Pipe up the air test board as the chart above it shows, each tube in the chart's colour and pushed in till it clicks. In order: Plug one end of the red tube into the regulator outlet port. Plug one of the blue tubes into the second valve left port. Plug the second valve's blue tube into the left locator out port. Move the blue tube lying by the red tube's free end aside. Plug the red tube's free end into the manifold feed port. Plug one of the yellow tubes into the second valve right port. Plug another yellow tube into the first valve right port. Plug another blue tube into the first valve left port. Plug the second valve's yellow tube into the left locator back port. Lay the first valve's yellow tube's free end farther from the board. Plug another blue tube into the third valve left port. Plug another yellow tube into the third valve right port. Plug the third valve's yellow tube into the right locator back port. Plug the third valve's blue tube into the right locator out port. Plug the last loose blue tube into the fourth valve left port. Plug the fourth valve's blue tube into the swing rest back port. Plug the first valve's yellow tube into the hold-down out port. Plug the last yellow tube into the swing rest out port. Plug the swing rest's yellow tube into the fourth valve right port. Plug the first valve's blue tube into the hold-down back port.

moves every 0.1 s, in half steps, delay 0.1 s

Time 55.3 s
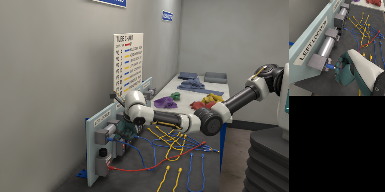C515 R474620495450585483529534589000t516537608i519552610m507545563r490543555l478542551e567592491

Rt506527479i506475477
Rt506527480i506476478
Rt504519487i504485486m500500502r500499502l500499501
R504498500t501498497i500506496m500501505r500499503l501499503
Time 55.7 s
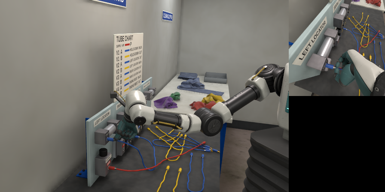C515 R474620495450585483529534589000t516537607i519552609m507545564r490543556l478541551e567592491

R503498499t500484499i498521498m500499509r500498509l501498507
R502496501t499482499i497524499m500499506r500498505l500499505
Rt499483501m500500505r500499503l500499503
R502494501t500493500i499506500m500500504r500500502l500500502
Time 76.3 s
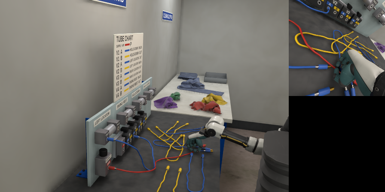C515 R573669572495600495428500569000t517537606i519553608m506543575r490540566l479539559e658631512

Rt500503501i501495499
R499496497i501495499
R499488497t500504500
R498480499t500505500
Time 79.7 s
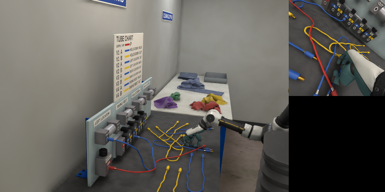C515 R573668585499600493403500524011t517528607i518566608m506544574r490540566l479539559e661625537

R499462497t501501500
R499446497
R501452498
hold
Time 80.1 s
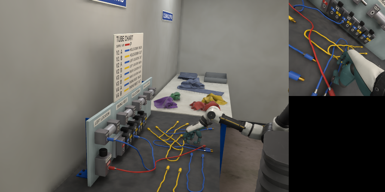C515 R573660585498600493403500524010t518529607i518565608m506544574r490540566l479539559e661624539

hold
R499498497
hold
hold
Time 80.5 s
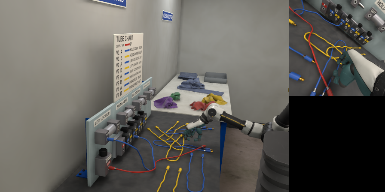C515 R573659585499600493403500524010t518529607i518565608m506544574r490540566l479539559e661624539

R501498483500506500500
R502498466500514500500
R503502451500518500500
R503506449502520501500
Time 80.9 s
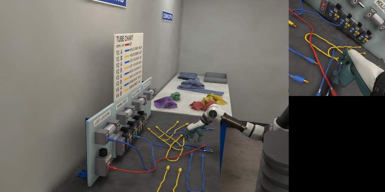C515 R573660580498600493405500531010t518529607i518565608m506544574r490540566l479539559e662627533

R504516451502520501500
R504524458500518500500
R502534470500512500500
R500542480500506500500
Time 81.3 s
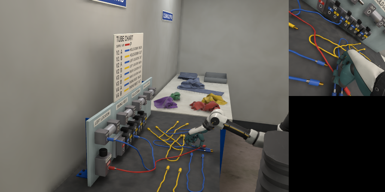C515 R574665572497600494409500542010t518529607i518565608m506544574r490540566l479539559e662630522

R500536491
R500524496
hold
hold
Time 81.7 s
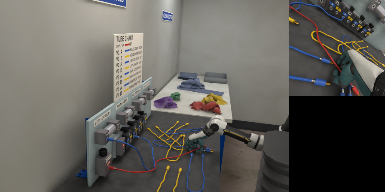C515 R574670571497600494410500543010t518529607i518565608m506544574r490540566l479539559e662631519

R501498498
R501498498500502500500
hold
hold
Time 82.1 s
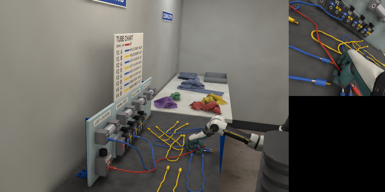C515 R574670571497600494410500544010t518529607i518565608m506544574r490540566l479539559e662631519

hold
hold
Rt499504500i500495500
hold
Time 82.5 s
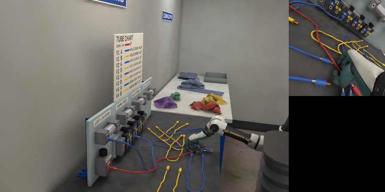C515 R574670571497600494410500544009t518530607i518564608m506544574r490540566l479539559e662631519

Rt500504500i501495500
Ri501495500
Rt500502500i500495500
Rt500499500i500495500
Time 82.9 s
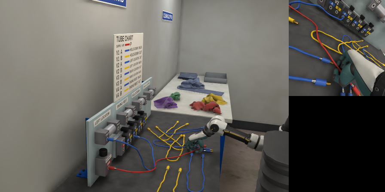C515 R574670571497600494410500544002t518534607i519557608m506544574r490540566l479539559e662631519

Rt500497500i501495500
Ri501495500
Ri501495499
Rt500499500i500495499
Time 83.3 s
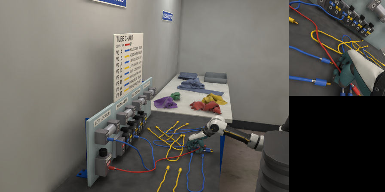C515 R574670571497600494410500544001t517531607i520551608m507544574r490540566l479539559e662631519

Rt500505498i500496497
Rt501515493i502489492m500500497r500500498l500501498
Rt503524486i505482484r500500497l501500497
Rt504525484i505479482m500500497l501500497
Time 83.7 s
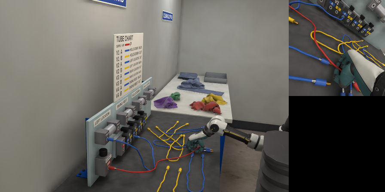C515 R574670571497600494410500544000t517536604i520549606m507544572r490540564l479539558e662631519

R499494497t504523486m500500497r500500497l501501498
R499486497i505480485m500500497r500500497l501500498
R499476497t504523486i505481483m500500497l500500498
R501470498t504523484m500500497r500500497l500500498
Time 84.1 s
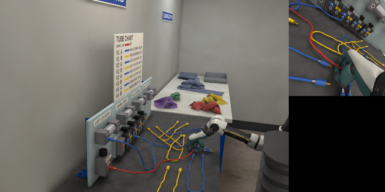C515 R574668571497600494410500544000t517539605i520547606m507544568r491540561l479539555e662631519

R501470498i505480481m500500497l500500498
R501476498t504523483m500500497r500501497l500501498
R498484499m500500497l500501498
hold
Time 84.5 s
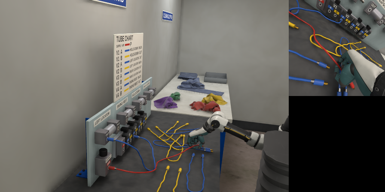C515 R574664571497600494410500544000t517539605i520547607m507544565r491541558l479540552e662631520

Rm500501498r499501499l500501499
hold
Rr499501499l500501499
R500498500500498500500r500501499
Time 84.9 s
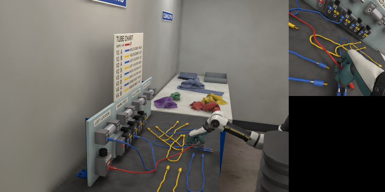C515 R574664571497600494410500544000t517539605i520547607m507545563r490542557l478542551e662631520

R500498509500494500500
R499496522500488500500r500501499
R498498534500480500500
R497500545500476500500
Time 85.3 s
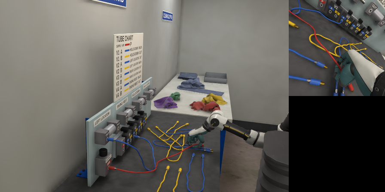C515 R574665576498600493406500534000t517539605i520547607m507545563r490543556l478542551e662629526

R498506548500474500500
R496508547500472500500
R497514531500478500500
R496514518502486501500
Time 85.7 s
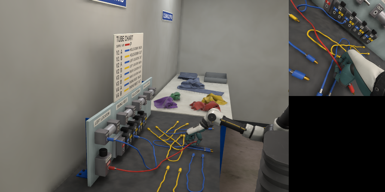C515 R573667584499600493402500519000t517539605i520547607m507545563r490543556l478542551e661625537

R498514504
R500510500
hold
hold
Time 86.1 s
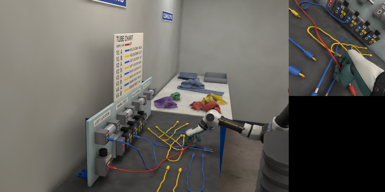C515 R573669585499600494401500517000t517539605i520547607m507545563r490543556l478542551e660625538

hold
hold
R511496494500504500500
R521494492500506500500
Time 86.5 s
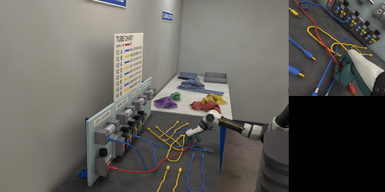C515 R574669585499600493402500518000t517539605i520547607m507545563r490543556l478542551e661625537

R526492490500508500500
R522490490499508502500
R517494492498506499500
R513496495498504499500
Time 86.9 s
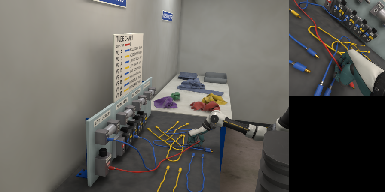C515 R578669583498600493403500523000t517539605i520547607m507545563r490543556l478542551e667626537

hold
hold
hold
hold
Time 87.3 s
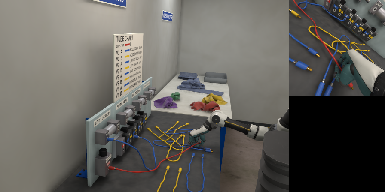C515 R579669583498600492403500523000t517539605i520547607m507545563r490543556l478542551e668626537

R494494504
R487494509
R478494514503502499500
R475496517
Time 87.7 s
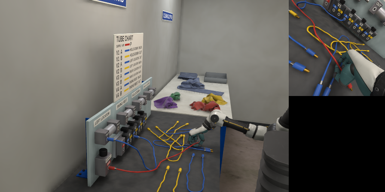C515 R576668586499600493403500524000t517539605i520547607m507545563r490543556l478542551e665625537

R478498514
R482500510
R489502504
R493500501
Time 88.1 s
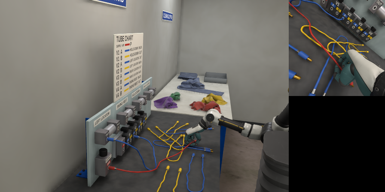C515 R573669588499600493403500524000t517539605i520547607m507545563r490543556l478542551e660624538

hold
hold
hold
hold
hold
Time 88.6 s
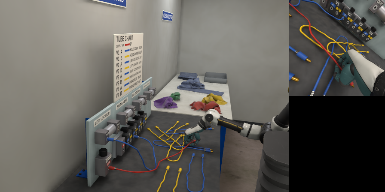C515 R572669588499600493403500524000t517539605i520547607m507545563r490543556l478542551e659624538

hold
hold
hold
hold
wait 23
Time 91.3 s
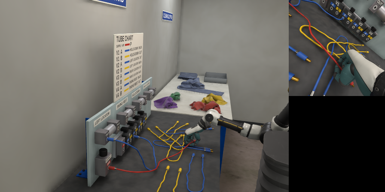C515 R572669588499600494403500524000t517539605i520547607m507545563r490543556l478542551e659624538

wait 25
Rt504521486i505483484m500500501r500500501l500500501
Rt502509493i501496493m500499505r500499502l500500503
Rt501495500i499512500m499499509r500498506l501498506
Rt500489503i497518502m499500506r500498509l501498507
Ri498515503m500500506r500499507
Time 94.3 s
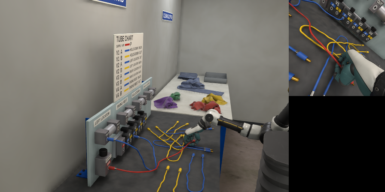C515 R572669588499600494403500524004t517533606i518561607m506544571r490540563l479540557e659624538

Rt500492502i498511501m500500503r500500504l500499503
Rt500497499i499504500
Rm500500501r500500501
R499494497i500499500
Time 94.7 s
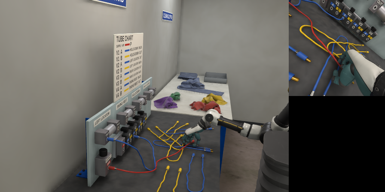C515 R572669588499600493403500524012t517528606i517567608m506544574r490540566l478539559e659624538

R498488499
R496478500
R496466500
R496458498
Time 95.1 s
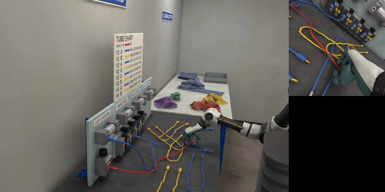C515 R571666588499600494403500524012t517528606i517566608m506544574r490540566l478539559e659624539

R499454497
R499462497
hold
hold
